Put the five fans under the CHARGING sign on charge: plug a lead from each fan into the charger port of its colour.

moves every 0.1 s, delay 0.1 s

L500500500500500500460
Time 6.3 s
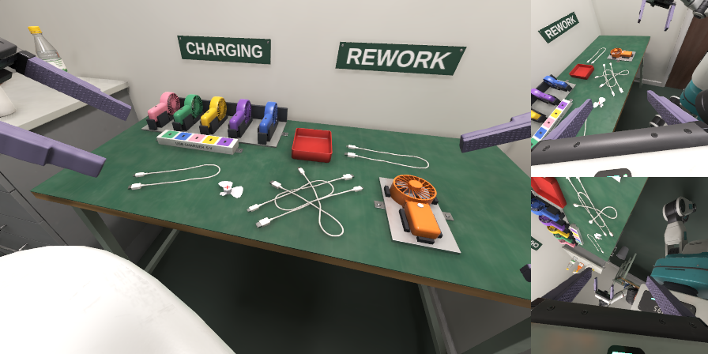C539 R554541295415548521495534406128e616548217 L448538320576562521524504403128e372555266 E539539

L505502502500500500460
L513506505500499501460
L527512510499498502460
L542518515498497503460
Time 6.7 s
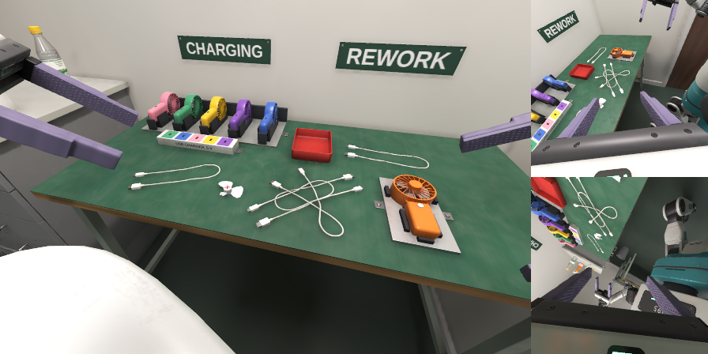C539 R554541295415548521495534406128e616548217 L454541323574563522525504403078e372553268 E539539

L552522519498497504460
L556524521498496504500
L557525522498496503500e511477552
L558524522498496503500
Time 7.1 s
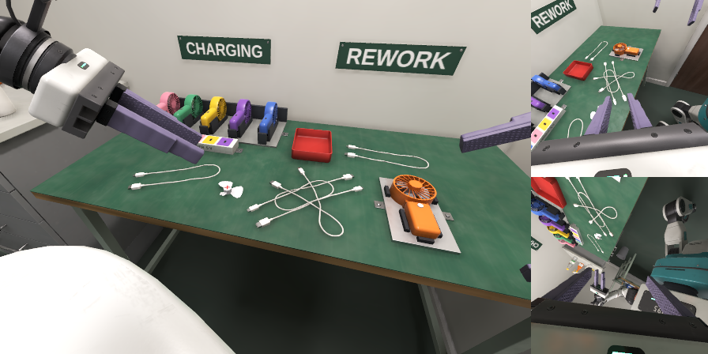C539 R554541295415548521495534406128e616548217 L477552332569569523530502404038e373542286 E539539

L558524522498495504500
L558524521498495504500
L558524521498495503500
L558524522499495503500
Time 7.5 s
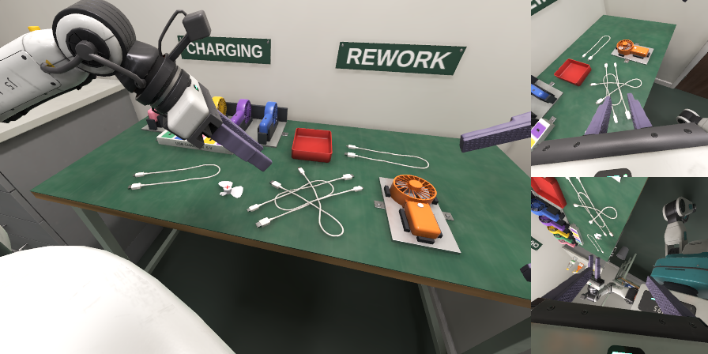C539 R554541295415548521495534406128e616548217 L502562341563574524535500406038e390538316 E539539

L558524522499495503500e560508553
L558524522499495503500e562506543
L557524522499495504500
L557524522499495504500
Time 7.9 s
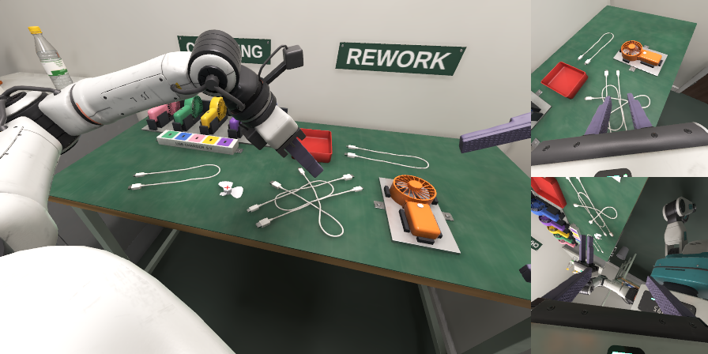C539 R554541295415548521495534406128e616548217 L527573351557578525541500409038e417541336 E539539

L555526522499495503500
L552528521499495503500
L540526516499496502500
L524521511500498501500
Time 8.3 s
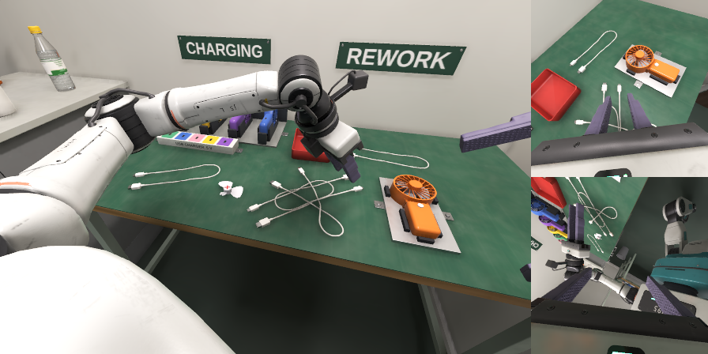C539 R554541295415548521495534406128e615548217 L549585359551582526547499412038e441545342 E539539

L511513506
L503506503501499500500
hold
hold
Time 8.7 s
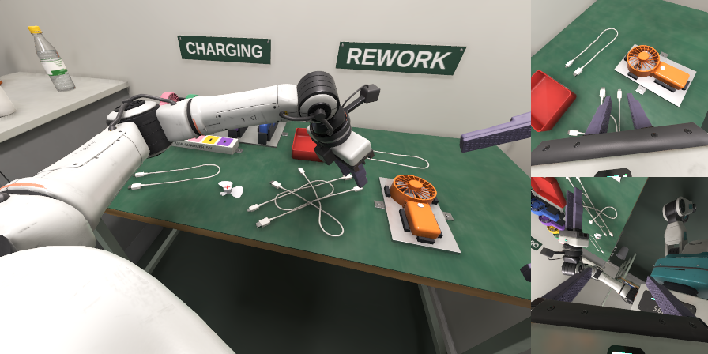C539 R554541295415548521495534406128e616548217 L551588361550582528548500412038e444547342 E539539

L501500501500500500491
L504505503500503500500
L508510504500506500500
L511517506500508500500
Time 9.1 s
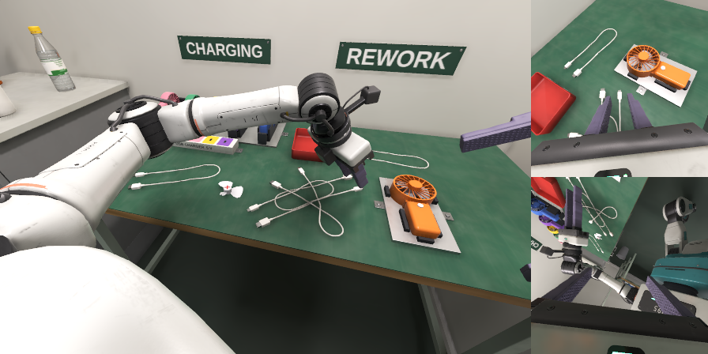C539 R554541295415548521495534406128e616548217 L553590362551582525544500410029e445548342 E539539

L511522506500508500500
L507519505500505500500
L503513502
L501506500500501499500
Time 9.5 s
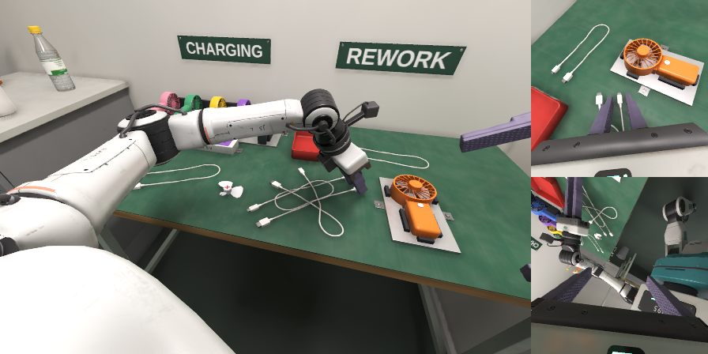C539 R554541295415548521495534406128e616548217 L557598364553582521537500407029e446551342 E539539

L500502500
hold
L500499500500500500471
hold
hold
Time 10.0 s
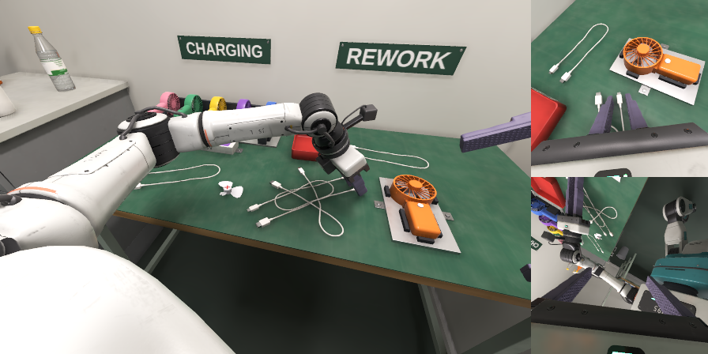C539 R554541295415548521495534406128e616548217 L556599364554582521536500407029e446552342 E539539

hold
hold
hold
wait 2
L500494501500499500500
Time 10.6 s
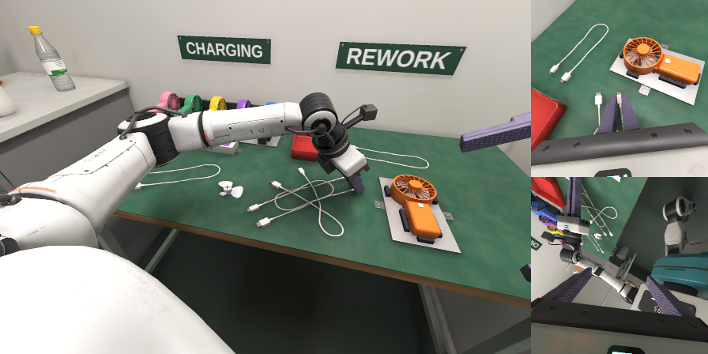C539 R554541295415548521495534406128e616548217 L557598364554582521536500407011e446552342 E539539

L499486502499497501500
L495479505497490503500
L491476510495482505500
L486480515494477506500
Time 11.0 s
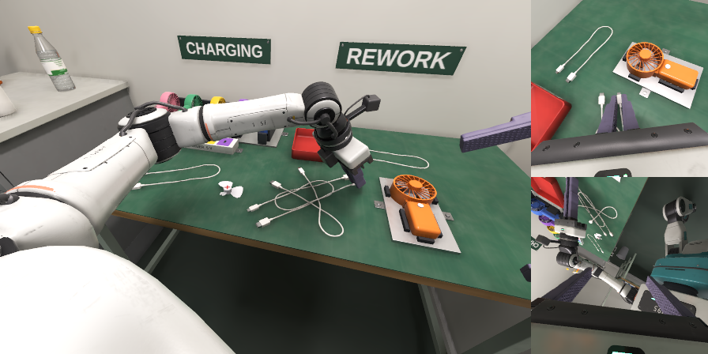C539 R554541295415548521495534406128e616548217 L555592365549584524546498411012e449547342 E539539

L482485519494475506500
Re500500500 L478490521496474505500e508485500
L476493520497474505500
L474496519498474504500
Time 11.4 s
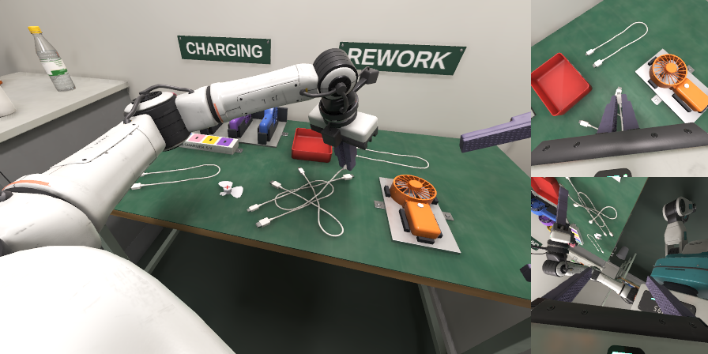C539 R554541295415548521495534406128e616548217 L547586374532589532576497435011e453541342 E539539

L473498517499474504500
L472499514500474504500
L471499512501473503500
L470501510502473502500
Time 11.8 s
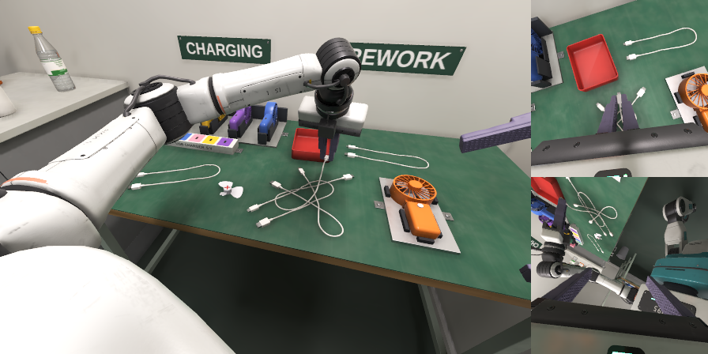C539 R554541295415548521495534406128e616548217 L534585380512591539595500469011e454539342 E539539

L469503508503474502500
L469504505504474502500
L469506502505474502500
L470509499506474502500
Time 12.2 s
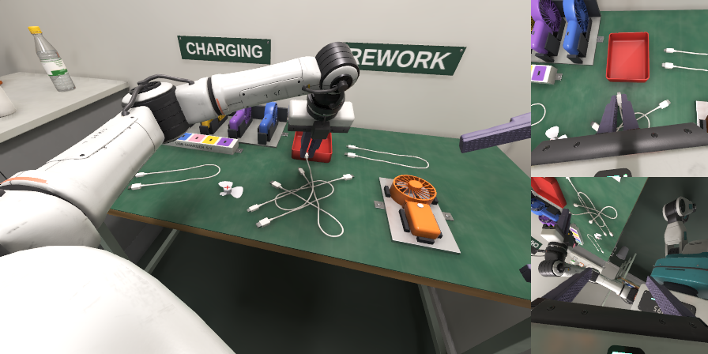C539 R554541295415548521495534406128e616548217 L521586383493589545600503509011e452540342 E539539

L471513497507474501500e499501501
Re500500500 L476518497508476501500e500496500
Re500500500 L481522498508479501500e504495500
L490521498505487500500e504501500
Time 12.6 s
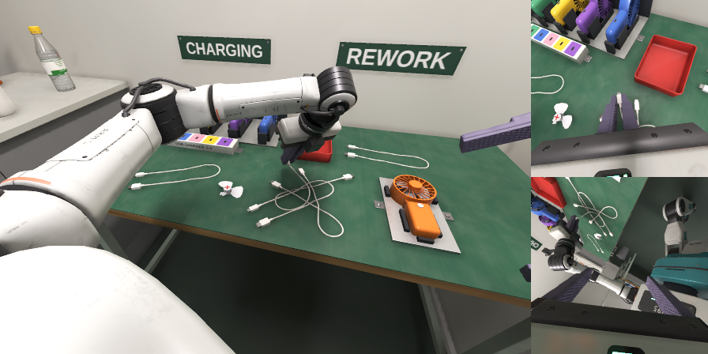C539 R554541295415548521495534406128e616548217 L509593382474583549589502545011e453540342 E539539

L496516499502495500500e501504500
L499509499500499500500
hold
hold
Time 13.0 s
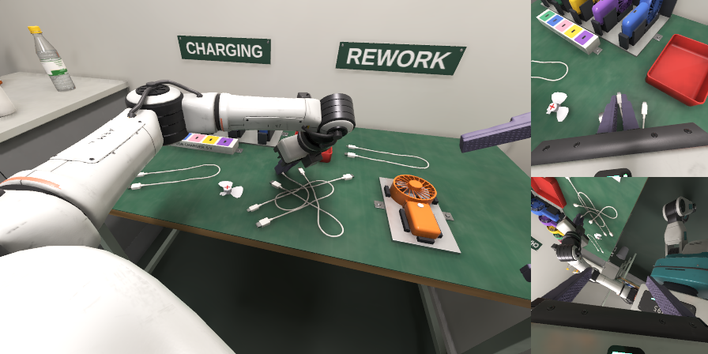C539 R554541295415548521495534406128e616548217 L507598382469582549585500553011e453541342 E539539

hold
L500500500500500500527
hold
hold
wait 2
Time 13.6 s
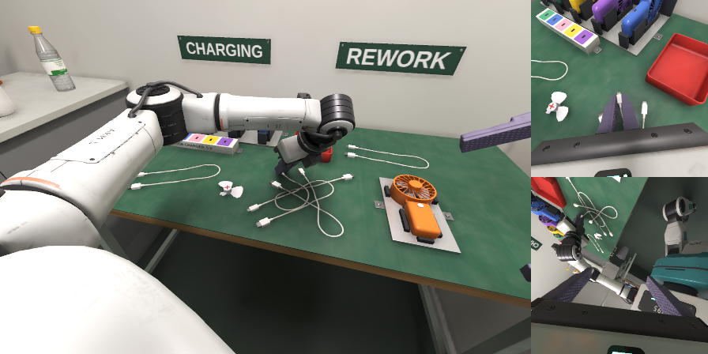C539 R554541295415548521495534406128e616548217 L507598381469582549585500553032e453541342 E539539

hold
hold
hold
R500499500 L500498500
R500494500e500494500 L500494500e500494500
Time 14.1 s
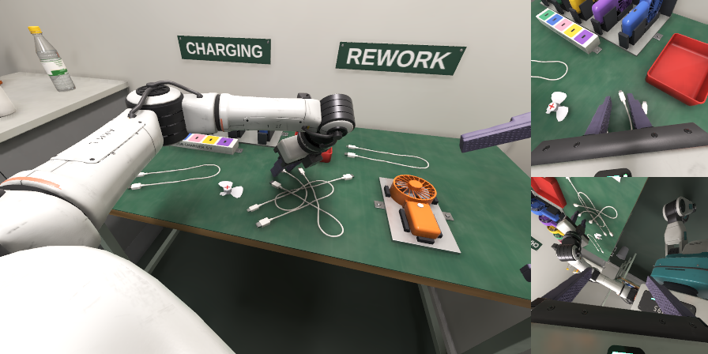C539 R554541295415548521495534406128e616548217 L507598381469582549585500553038e453541342 E539539

R500487500e500487500 L500488500e500487500
R500482500e500481500 L500482500e500482500
R500478500e500478500 L500477500e500479500
R500473500e500475501 L500473500e500476500
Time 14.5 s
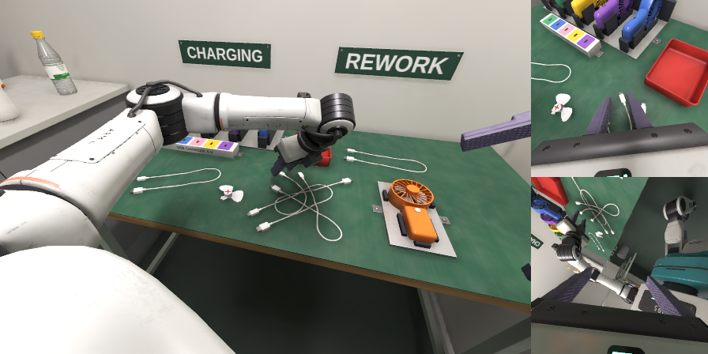C539 R554540295415548521495534406128e616547217 L507598382470582549585500553038e453539342 E539539

R500475500e500477501 L500475500e500477500
R500481500e500481500 L500481500e500481500
R500482500e500482500 L500483500e500482500
R499482500e500482500 L500482500e500481500
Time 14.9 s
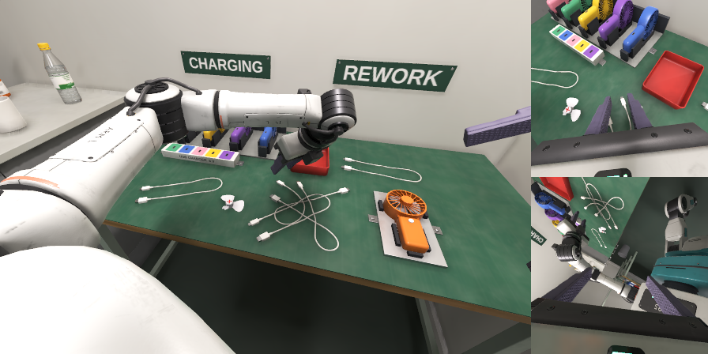C539 R554539295415548521495534406128e616547217 L507596382470582549585500552038e453540342 E539539

R499481500e500481500 L500481500e500481500
R500482500e500482500 L500482500e500482500
R500483500e500483500 L500483500e500483500
R500484500e500484500 L500484500e500483500
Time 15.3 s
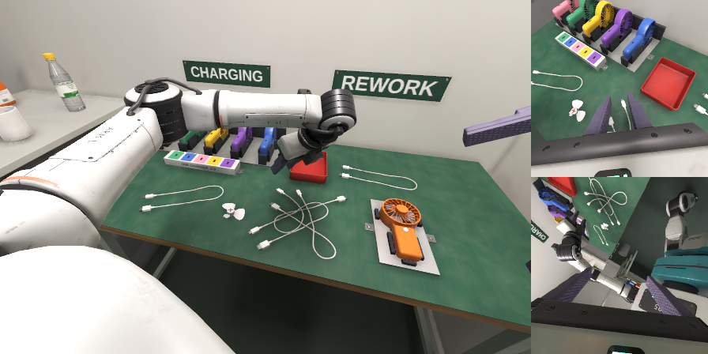C539 R554539295415548521495534406128e616546217 L507596382470582549585500553038e453539342 E539539

R500483500e500483500 L500482500e500483500
R500483500e500483500 L500483500e500483500
R500483500e500483500 L500483500e500483500
R500483500e500483500 L500484500e500483500
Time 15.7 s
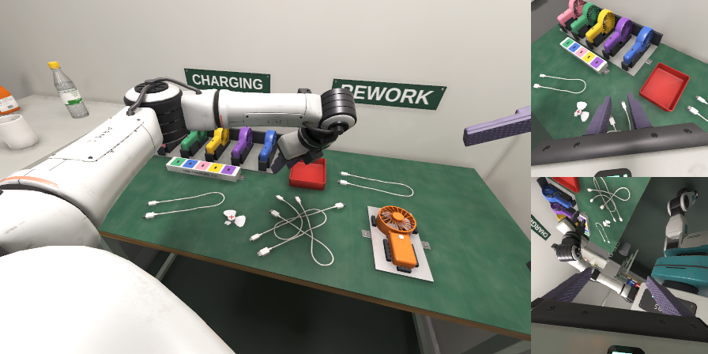C539 R554539295415548521495534406128e616546217 L507596382470582549585500553038e453539342 E539539

R500483500e500483500 L500483500e500483500
R500484500e500484499 L500484500e500484500
R500489500e500486498 L500489500e500485500
R500495500 L500495500
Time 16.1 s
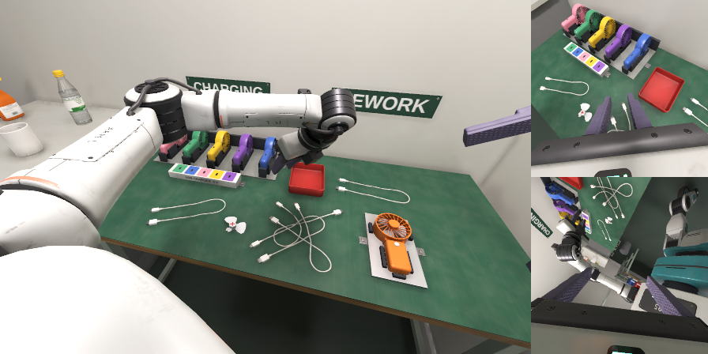C539 R554539295415548521495534406128e616547217 L507597382470582549585500553038e453539342 E539539

L500499500
hold
hold
hold
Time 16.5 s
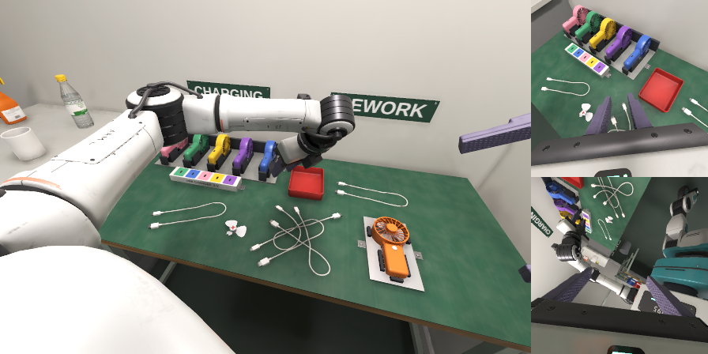C539 R554541295415548521495534406128e615549217 L507599381469582549585500553038e453541342 E539539

R496507499499500500460 L492498496
R490516498498501499460e500504500 L482497491e481492501
R481529497495502497460e501510493 L467495484e467484500
R473541496493503497500 L454494477e456481497
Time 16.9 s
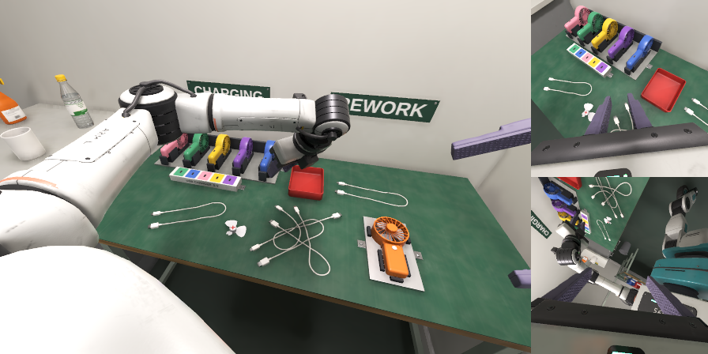C539 R550546294416550521495531405118e616551215 L502598379470582549585500552038e445537342 E539539

R469547495493504497460 L449494473e450488494
R469549495492504496460 L451495473
R469550495492504496471 L462496480
R468550495492504496500 L476497488
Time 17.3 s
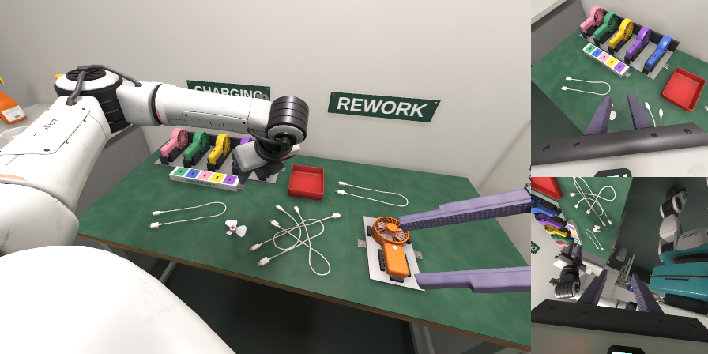C539 R537567292420557519491520403039e615558214 L481595367470582550585499552038e425535339 E539539

R468550495492504496500 L488498494
R469550495493505495500
R469550495493505495500
R469549495493505496500
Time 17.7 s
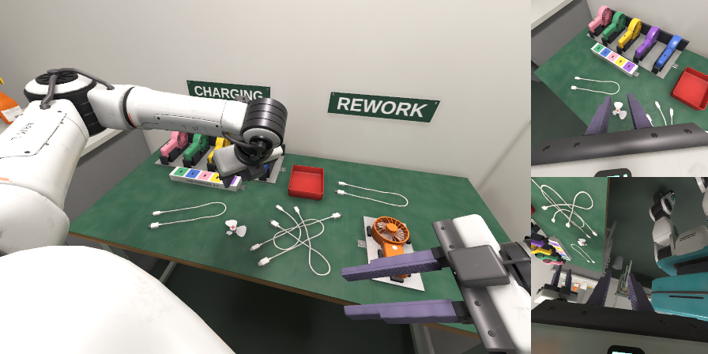C539 R523589289425564518485510402038e612565217 L477594365470582549585500552038e423535338 E539539

R470547495493505496500
R472544495493505496500
R479533497496503497500
R487521498498501499500
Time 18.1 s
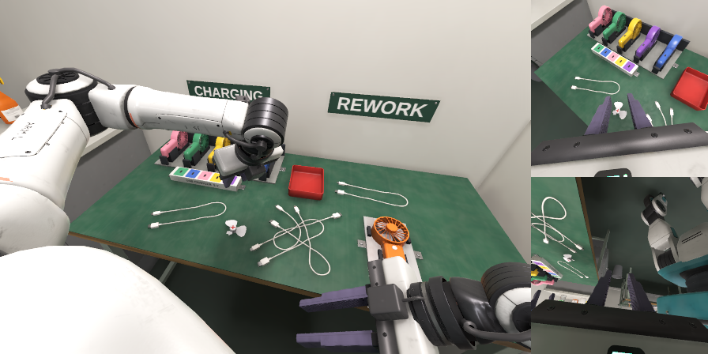C539 R510609287430570515479501402038e607571222 L477594365470582549585500553038e423535338 E539539

R494509499
hold
hold
R501500500
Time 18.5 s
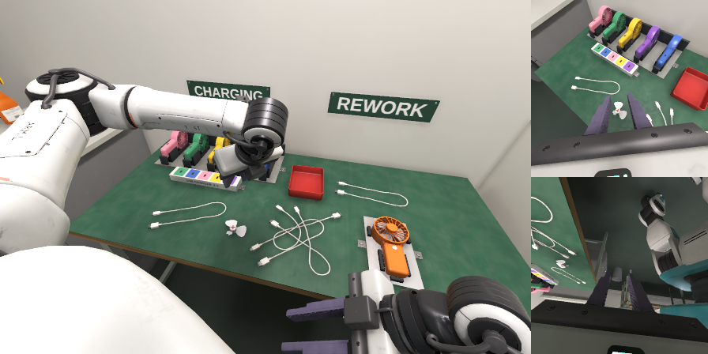C539 R508613287431570515479500402038e606572222 L477594365469582549585500553038e423535338 E539539

hold
B500500504
B500500512
B500500520
B500500528
L499500500 B500500536
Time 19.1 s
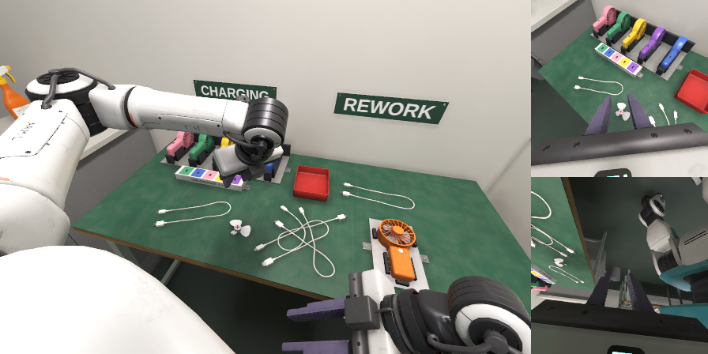C539 R508613287431570515478500402038e606572224 L477594365469582549585500553038e421535337 E539539

R499500500 B500500544
B500500551
B500500557
L499500500 B500500563
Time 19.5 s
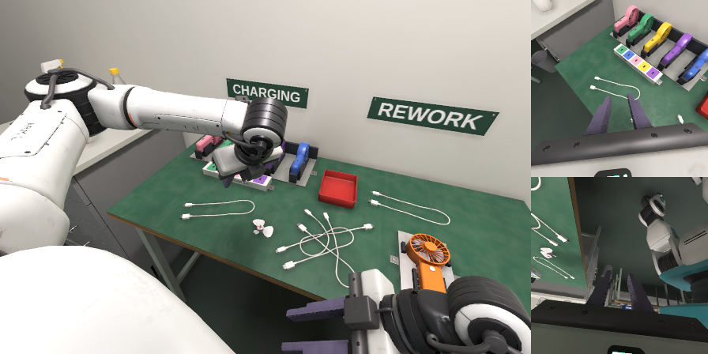C539 R508613287431570515479500402038e606572225 L477594365470582549585500553038e420535336 E539539

B500500568
B500500572
B500500576
B500500579
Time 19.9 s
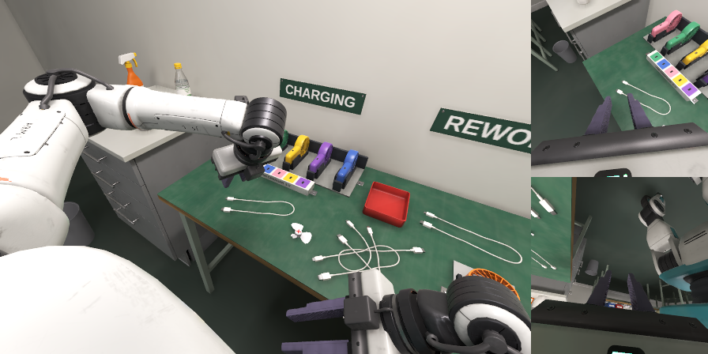C539 R508613287431570515479500402038e606572226 L476594365470582549585500552038e418535336 E539539

B500500580
B500500581
B500500582
B500500582
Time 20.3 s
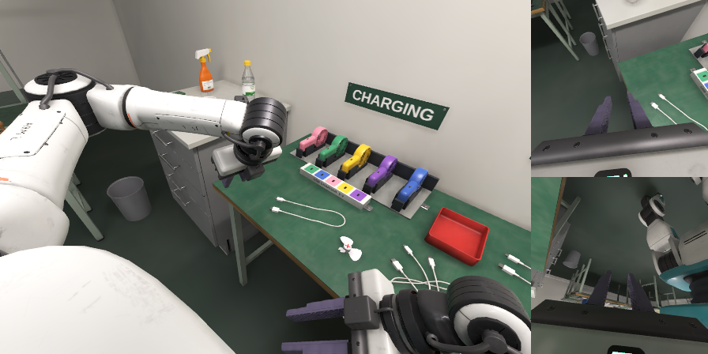C539 R508613287431570515479500402038e606572226 L476594365470582549585500552038e418535336 E539539

B500500580
B500500577
B500500573
B500500570
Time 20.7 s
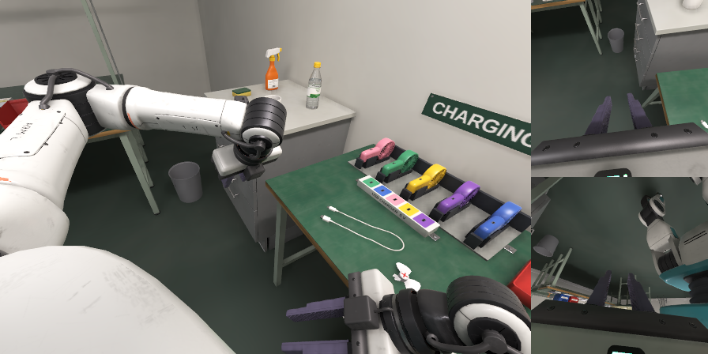C539 R508613287431570515479500402038e606572226 L476594365470582549585500552038e419535336 E539539

L500500500 B500500565
B500500560
B500500554
B500500547
